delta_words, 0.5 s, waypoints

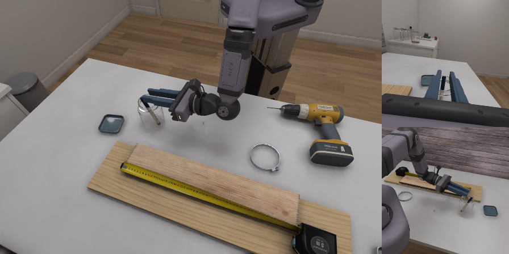R -160 514 521, -89 19 41, 41 -1 91, 23. Camera 670, -3 80 60, 100 4 0

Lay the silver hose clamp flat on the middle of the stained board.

R right 65 up 21 near 23 tipaway 6 ccw 13 tipright 10 open 16
